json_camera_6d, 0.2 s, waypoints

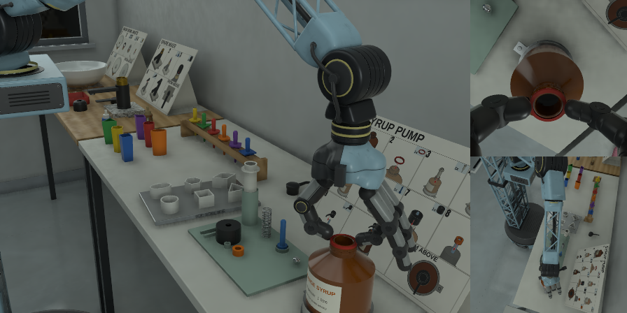R 183 139 822, 2 94 33, 91 12 -41, 36, tips 0 -31 158, 30 101 174, 0 28 160, -30 101 174. Camera 576, 0 -93 -36
{"arm": {"position": [0.183, 0.139, 0.822], "rotation": [0.424, -0.311, 0.850, 0.905, 0.124, -0.406], "gripper": 0.036, "thumb": [0.000, -0.031, 0.158], "index": [0.030, 0.101, 0.174], "middle": [0.000, 0.028, 0.160], "ring": [-0.030, 0.101, 0.174]}}

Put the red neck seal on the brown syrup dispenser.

{"arm": {"position": [0.183, 0.139, 0.822], "rotation": [0.424, -0.320, 0.847, 0.905, 0.129, -0.404], "gripper": 0.041, "thumb": [0.000, -0.034, 0.158], "index": [0.030, 0.100, 0.174], "middle": [0.000, 0.030, 0.160], "ring": [-0.030, 0.100, 0.174]}}
